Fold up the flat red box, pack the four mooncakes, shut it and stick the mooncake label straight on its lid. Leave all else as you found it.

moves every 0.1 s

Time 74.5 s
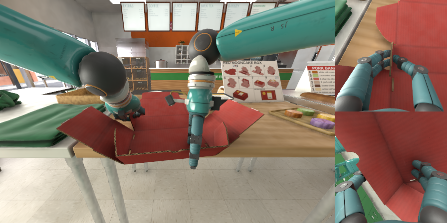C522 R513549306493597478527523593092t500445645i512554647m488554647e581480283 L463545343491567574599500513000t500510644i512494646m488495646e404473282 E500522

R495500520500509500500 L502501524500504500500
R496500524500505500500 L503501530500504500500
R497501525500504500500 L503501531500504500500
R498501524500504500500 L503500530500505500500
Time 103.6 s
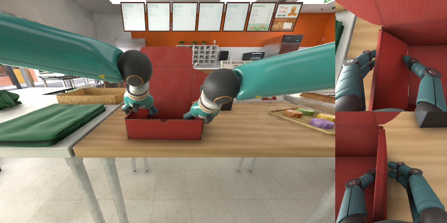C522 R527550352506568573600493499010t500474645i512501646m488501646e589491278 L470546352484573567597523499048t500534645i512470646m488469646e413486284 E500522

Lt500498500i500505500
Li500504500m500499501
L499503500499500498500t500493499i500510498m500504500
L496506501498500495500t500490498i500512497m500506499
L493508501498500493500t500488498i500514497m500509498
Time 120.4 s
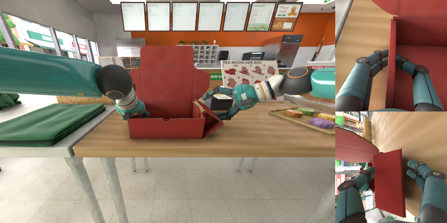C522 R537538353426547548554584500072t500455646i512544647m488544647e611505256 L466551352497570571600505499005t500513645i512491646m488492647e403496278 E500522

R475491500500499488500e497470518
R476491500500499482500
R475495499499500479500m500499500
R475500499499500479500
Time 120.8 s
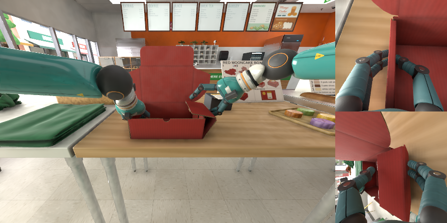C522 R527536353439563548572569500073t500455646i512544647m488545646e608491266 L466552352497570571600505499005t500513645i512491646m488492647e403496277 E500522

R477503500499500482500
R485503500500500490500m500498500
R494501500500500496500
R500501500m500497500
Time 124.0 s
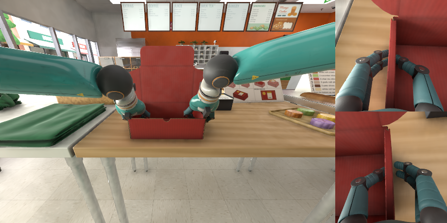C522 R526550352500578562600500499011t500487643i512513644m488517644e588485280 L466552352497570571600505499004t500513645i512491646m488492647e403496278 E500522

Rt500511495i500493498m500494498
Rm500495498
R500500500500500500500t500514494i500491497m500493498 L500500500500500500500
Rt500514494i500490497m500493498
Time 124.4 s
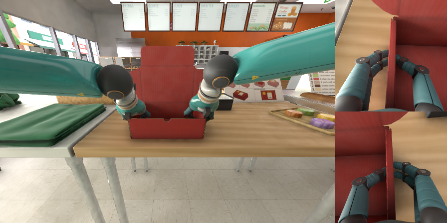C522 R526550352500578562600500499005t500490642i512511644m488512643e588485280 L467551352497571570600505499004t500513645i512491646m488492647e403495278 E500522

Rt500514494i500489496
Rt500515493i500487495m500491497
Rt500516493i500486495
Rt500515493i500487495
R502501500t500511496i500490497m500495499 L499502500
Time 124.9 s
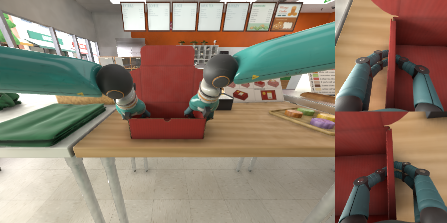C522 R526549352500578562600500499004t500491643i512511645m488512644e588485280 L467551352497571571600505499004t500513645i512491646m488492647e403496277 E500522

R503502500499500500500t500511495i500490496m500494498 L498503500502499501500
Rt500513494i500489496m500493498 L498504500
R503501500t500516492i500487495m500492497 Lt500487494i500507497m500510495
Rt500518490i500486494m500490496
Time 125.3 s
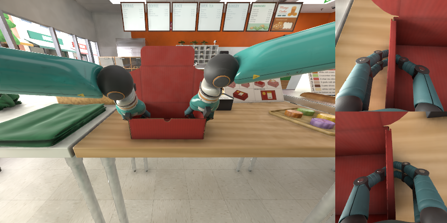C522 R526550352500579562600501500004t500490643i512511645m488511644e589485280 L467552352497570571600505500004t500514645i512492646m488493646e403496277 E500522

hold
R503501501500501499500t500520489i500484493m500489495
R503500501501501499500t500520490 L498503500502499501500
R503500501502500500500m500489496
R503500501502500500500
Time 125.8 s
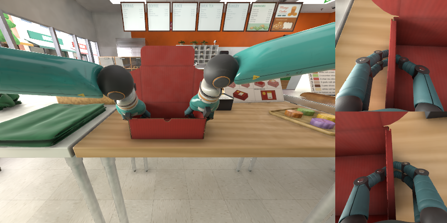C522 R526549352500578563600500499003t500490644i512510645m488511644e589485280 L467551352496570571600505500004t500514645i512492646m488493646e404496278 E500522

R503499500502500499500
R502499500503501499500
R502499501503501500500
R503500501502500500500
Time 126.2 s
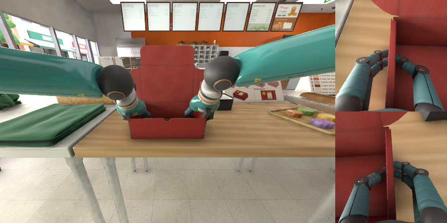C522 R526549352501575566600500499003t500490644i512511645m488511644e589486279 L467551352497570571600505500004t500514645i512492646m488493646e403496278 E500522

hold
hold
R502501501504500497500
R502502502507500494500
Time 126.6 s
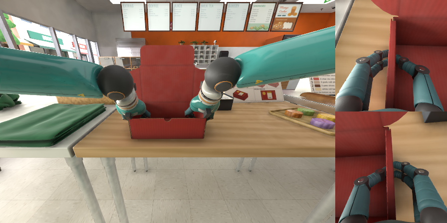C522 R526549352501574568600499500003t500490644i512511645m488511644e589486279 L467551352497570572600505500004t500514645i512492646m488493646e403496278 E500522

R502503502507499492500
R502504503507499493500
R502506503505500495500
R503510503
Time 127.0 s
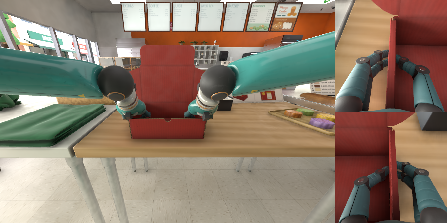C522 R526549353506569573600491501003t500490644i512511646m488510644e587487280 L467551352496569572600505500004t500514645i512492646m488493646e404496278 E500522

R503512503 L498505501
R503514503
hold
hold
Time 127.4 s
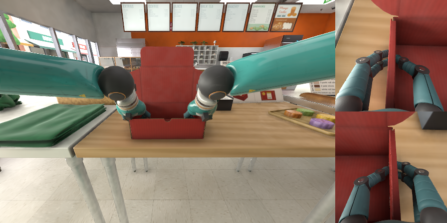C522 R526550353506570571600490501003t500490644i512511646m488510644e586487281 L467552353496570571600505500004t500514645i512492646m488493646e404496278 E500522

hold
hold
hold
hold
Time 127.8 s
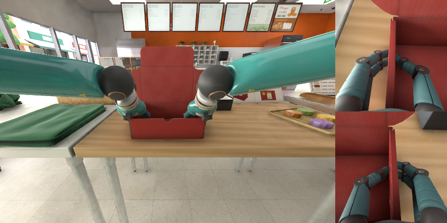C522 R526550353506570571600490501003t500490644i512511646m488510644e586487281 L467552353496570571600505500004t500514645i512492646m488493646e404496278 E500522

R503513503
Rt500515493i500488495m500494498
Rt500511495i500491497m500497499
Rt500508497i500493498m500499500
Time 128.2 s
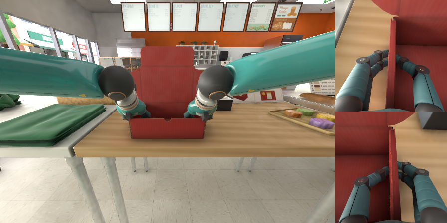C522 R526550353506570571600490501004t500490644i512512646m488511644e586488281 L467552353496570571600505500004t500514645i512492646m488493646e404496278 E500522

R503513502t500506498i500495498m500500501
Rt500505498i500496498m500501500 Lt500486494m500509496
Rt500504498m500501500
Rt500503499i500497499m500501500
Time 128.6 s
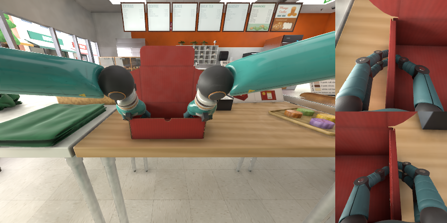C522 R525550353506570572600490501006t500490644i512513646m488513645e586488281 L467552353496570571600505500004t500514645i512492646m488493646e404496278 E500522

Rm500501500
Rt500502499i500498499 Lt500489495i500505498m500507497
R503513502t500501500i500499500 L498504501503500502500t500496498i500502499m500502499
Rt500499500i500501500 L499505501504500503500t500501500i500499500m500499500
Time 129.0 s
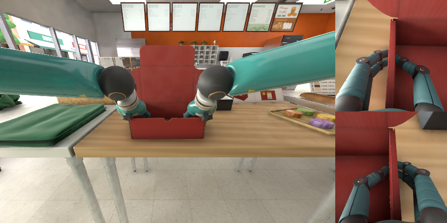C522 R526550353507570572599490501007t500489644i512513646m488513645e586488281 L466551353495569572600507500006t500515645i512491646m488492646e404496278 E500522

R503514502t500498500i500502500m500502500 L500506501504500504500t500502500i500498500m500498500
Rt500497500i500504500m500503500 L500507501504500504500t500503500i500496500m500496500
Rt500496500i500505500m500505500 L500509501t500503500i500495500m500495500
R503514502t500491500i500507500m500507501 L500511500t500510500i500488500m500487500
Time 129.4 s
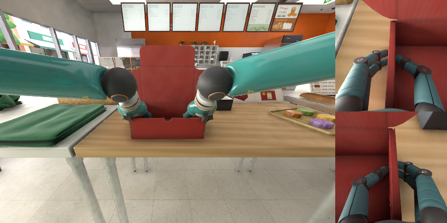C522 R526550354507570572599490500015t500485645i512517646m488517645e586488281 L467551353493568573600510500014t500518646i512487646m488488646e405496279 E500522

Rt500491501 L500513500
R502514502i500504501 L500515501t500505500
Rm500502501 Lt500499500
Lt500498500
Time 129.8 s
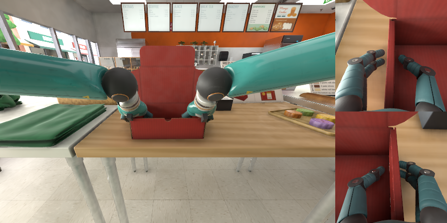C522 R525551354507570571599490500027t500477645i512522647m488522646e586488281 L467552353494569572600510500029t500524646i512478646m488478646e405496279 E500522

R503513502t500499500
hold
hold
hold
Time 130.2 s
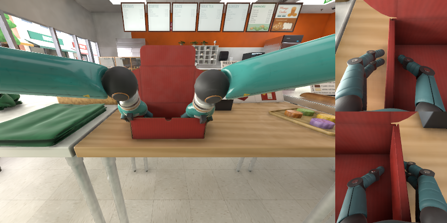C522 R525552354509569572599488499028t500477645i512522647m488522646e585489281 L467552353494570572600510500029t500524646i512478646m488478646e406496279 E500522

R506503501504499502500 L498508501505500500500
R506499501503498504500 L498504500505500499500
R506494501503498505500 L499499500505499498500
R506490500503498506500 L498494499504499496500
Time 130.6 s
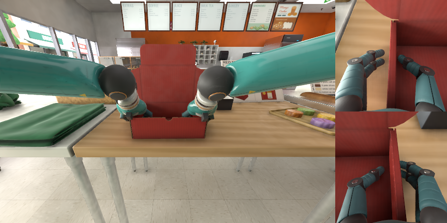C522 R526549353507568573600492498029t500477645i512522647m488522646e587488280 L467550352495569573600507501029t500524646i512478646m488478646e404496278 E500522

R504488499501498508500 L498490499502500494500
R502489499498499509500 L500489498499501492500
R500494499498499506500 L501495499
hold
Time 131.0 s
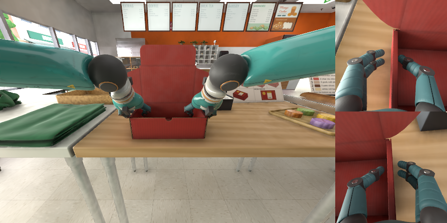C522 R527545353499569572600501500029t500477645i512522647m488522646e592486278 L467546352501569572600499500029t500524646i512478646m488478646e400494277 E500522

hold
hold
L500502499
hold
R500504499
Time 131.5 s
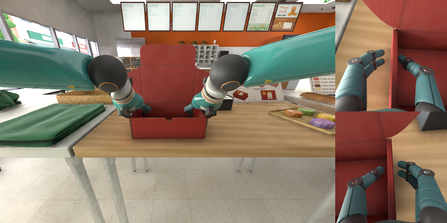C522 R527545353499569572600502500029t500477645i512522647m488522646e592486278 L467546352501569573600499500029t500524646i512478646m488478646e400494276 E500522

R500506499
hold
hold
hold
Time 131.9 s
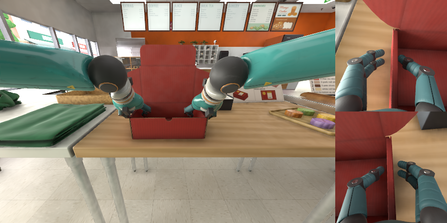C522 R527546353499569572600502500029t500477645i512522647m488522646e592486278 L467546352501569572600499500029t500524646i512478646m488478646e400494276 E500522

R502477496494500499500 L501478495494499500500
R506455493488499498500 L500455490488499501500
R518451492483499499500 L487452488483500501500
R532466490478500499500 L472467487477500501500
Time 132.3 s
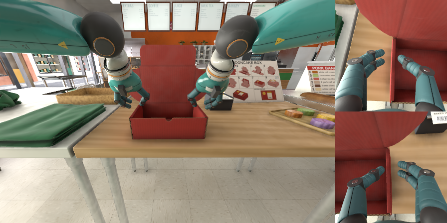C522 R530532350500580561600500501029t500477645i512522647m488522646e595474277 L464532348499579561600500501029t500524646i512478646m488478646e399484278 E500522

R542472492474500499500 L459473489474500500500
R543478493474500500500 L457478490474500499500
R527488495483500501500 L472488494483500499500
R509497498 L490497497493500499500
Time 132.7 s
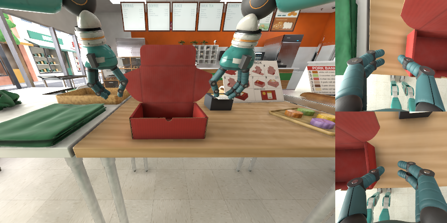C522 R546522346499595532600500501029t500477645i512522647m488522646e600465274 L449523343499594533600500501029t500524646i512478646m488478646e393474276 E500522

L499501499498500500500
hold
hold
hold
R500500500
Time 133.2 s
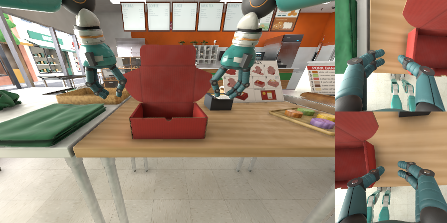C522 R546522346500595531600500501029t500477645i512522647m488522646e600465274 L449523343500595531600500501029t500524646i512478646m488478646e393474276 E500522

R500499500
hold
hold
hold
E491500
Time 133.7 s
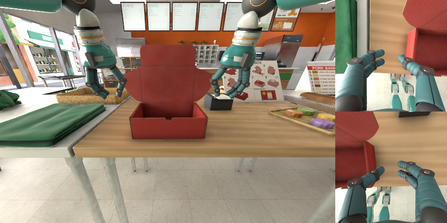C522 R546522346500595531600500501029t500477645i512522647m488522646e600465274 L449523343499595531600500501029t500524646i512478646m488478646e393474276 E500522

E468500
E439500
E418500
E417500
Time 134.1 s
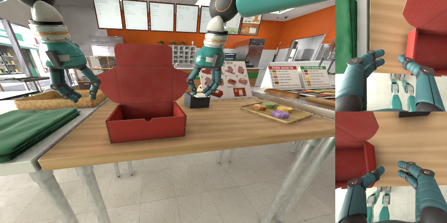C522 R521522353493595530598500521029t500477645i512522647m488522646e588465294 L426523331493595531598500521029t500524646i512478646m488478646e385474254 E488522

E438500
hold
hold
hold
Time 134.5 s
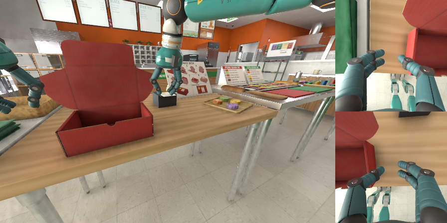C522 R494522356487595528591500541029t500477645i512522647m488522646e571465312 L405523314487595528591500541029t500524646i512478646m488478646e382474230 E476522

hold
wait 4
R499500499 L499500499 B501499500
R499500497 L499500497 B502498500
R498500496 L499500496 B503497500
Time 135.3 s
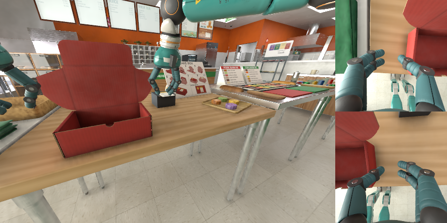C522 R493522355487595528591500542029t500477645i512522647m488522646e571465313 L405523313487595528591500542029t500524646i512478646m488478646e381474229 E476522

R498501495 L498500496 B504496500
R498500494 L497500494 B505495501
R498500493 L497501493 B506494501
R497500492 L497501492 B506493500
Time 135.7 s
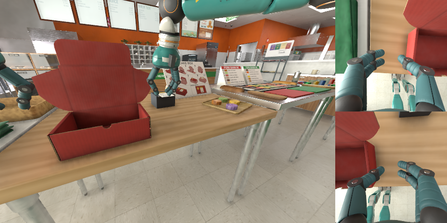C522 R492522353487595528591500542029t500477645i512522647m488522646e571465313 L403523310487595528591500542029t500524646i512478646m488478646e380473227 E476522

R496501490 L497501491 B507493500
R497501489 L496500490 B508492500
R496500489 L495500489 B508491501
R496500489 L495500489 B509490501
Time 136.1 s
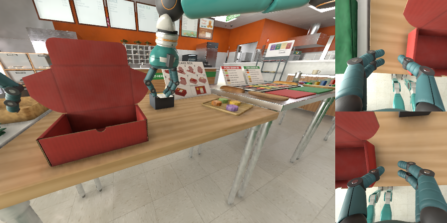C522 R490522348487595528591500542029t500477645i512522647m488522646e571465313 L402523306487595528591500542029t500524646i512478646m488478646e378473222 E476522

R495500487 L495500488 B510490501
R495500486 L495500487 B510490500
R494501486e496496500 L494500486 B511489500
R494500485 L495500486 B511489501
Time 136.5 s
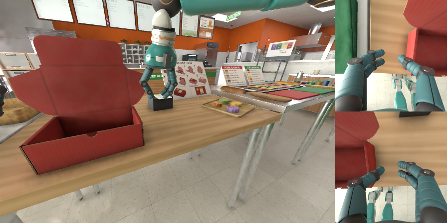C522 R488522342487595529591500541029t500477645i512522647m488522646e570464313 L399523300487595528591500542029t500524646i512478646m488478646e375472217 E476522

R494500485 L495500486 B511488501
R495501485 L494501485 B511488500
R495500484 L494500485 B512488500
R495499485 L494500485 B512488501
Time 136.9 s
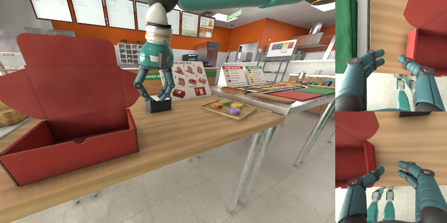C522 R486522335487595529591500542029t500477645i512522647m488522646e568464313 L397523294487595528591500542029t500524646i512478646m488478646e372471210 E476522

R494500485499500499500 L493500485 B511488501
R494500485 L494500486500501500500 B511488501
R494500484 L495500485 B512488501
R495500485 L494500486 B511488501
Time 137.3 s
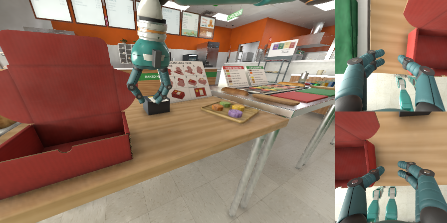C522 R483522329487595528591500542029t500477645i512522647m488522646e565463313 L394523287487595529591500541029t500524646i512478646m488478646e370470203 E476522

R495500487 L494500487 B511489500
R495500486 L495500486 B510489500
R494500486 L495500486 B510490501
R495500487 L495500488 B510490501
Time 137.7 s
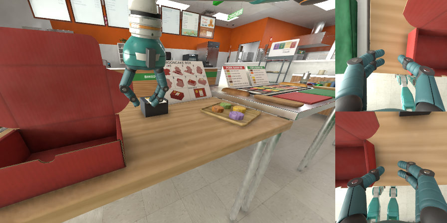C522 R481522323487595528591500542029t500477645i512522647m488522646e563463313 L392523281487595528591500541029t500524646i512478646m488478646e369468197 E476522

R496500488 L495500489 B509491500
R496500490500501500500 L495501490 B508491500
R496500490 L496500490 B508492501
R496500490 L497499490 B507493501
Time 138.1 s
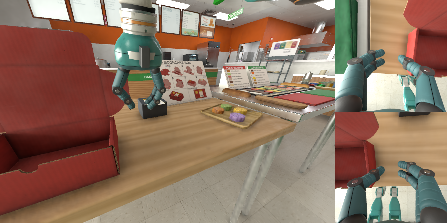C522 R479522318488595528591500541029t500477645i512522647m488522646e560463313 L390523277487595528591500541029t500524646i512478646m488478646e369467191 E476522

R497500492 L497500492 B506494500
R498500493 L497500493 B505494500
R498500494 L498500494 B504495500
R498500495 L498500496 B504496500
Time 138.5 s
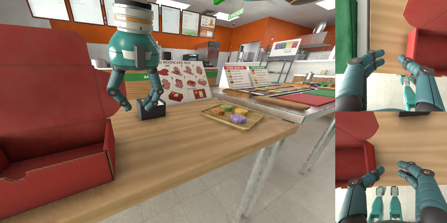C522 R478522315487595528591500541029t500477645i512522647m488522646e558463313 L389523274487595528591500541029t500524646i512478646m488478646e369465188 E476522

R498500496 L498500497
B502499500
R500500499 L499500498
L500500499
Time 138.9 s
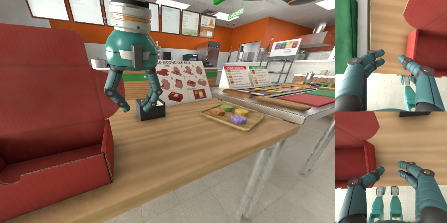C522 R477522314488595528591500541029t500477645i512522647m488522646e558463313 L388523273487595528591500541029t500524646i512478646m488478646e369465187 E476522

hold
hold
hold
E504500
E516500
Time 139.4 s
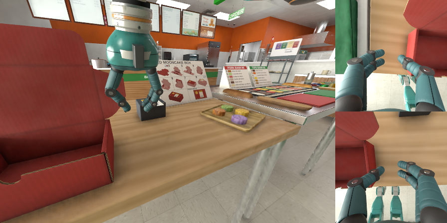C522 R478522314488595528592500540029t500477645i512522647m488522646e559463313 L389524274488595528591500540029t500524646i512478646m488478646e368465188 E476522

E528500
E529500
hold
hold
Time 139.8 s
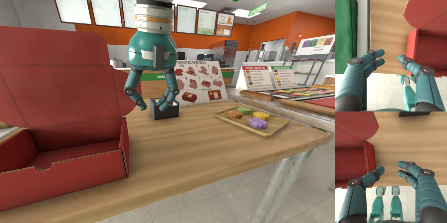C522 R488522316491595529595500530029t500477645i512522647m488522646e568463306 L395524285491595530595500531029t500524646i512478646m488478646e365465202 E482522

hold
hold
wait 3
R525507512502506501500t500492500i500508500m500509500
R550514525504512501500t500483500i500517500m500517500
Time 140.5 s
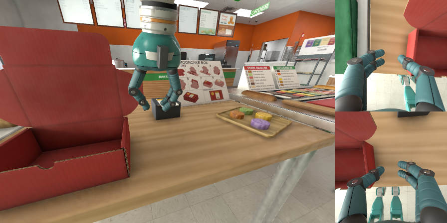C522 R492523318492595531597500526031t500475645i512523647m488523647e572464305 L395524285491595530595500530029t500524646i512478646m488478646e365465202 E483522

R559513535504512501500t500479500i500522500m500522500
R554506542502508501500m500516500
R551502547501506500500
R550500548501505500500
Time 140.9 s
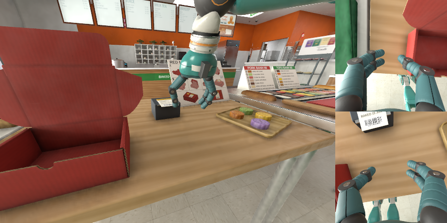C522 R516527335495594535599500513071t500455645i512544647m488544647e592465299 L395524285491595530595500530029t500524646i512478646m488478646e365465202 E483522

R552500545501504500500e529494484
R555501540500503500500
R560501534500503500500
R563502528
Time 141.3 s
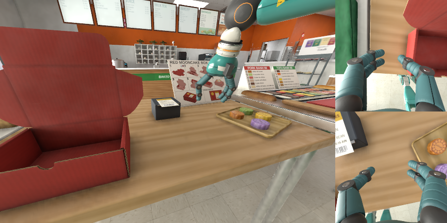C522 R540527352497594535600501507073t500454645i512545647m488544647e605463291 L395524285491595530595500530029t500524646i512478646m488478646e365465202 E483522

R565501526501501500500
R565502526501502499500
R564502526501502499500
R564502526
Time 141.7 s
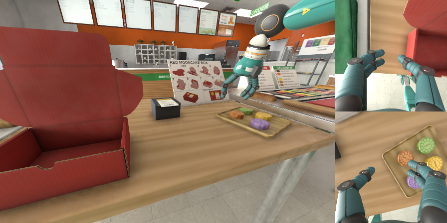C522 R569528364498594535600500505073t500454645i512545647m488544647e614463283 L395524285491595530595500530029t500524646i512478646m488478646e365465202 E483522

R564502526501502500500e507499493
R560506527
R546522530
R530538531
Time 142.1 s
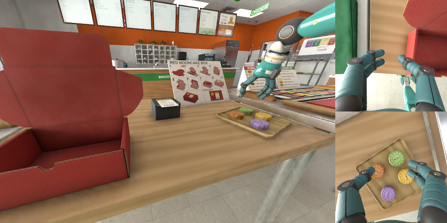C522 R594533375498593535600501503073t500454645i512545647m488545647e614466283 L395524285491595530595500530029t500524646i512478646m488478646e365465203 E483522

R514528521
R504510508
hold
hold
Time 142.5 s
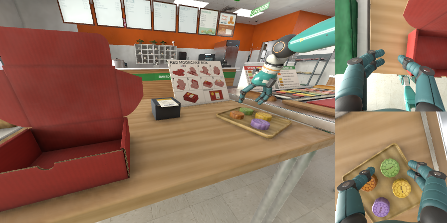C522 R598540381498593536600501504073t500454645i512545647m488545647e610471287 L395524285491595530595500530029t500524646i512478646m488478646e365465202 E483522

hold
hold
R499499501
hold
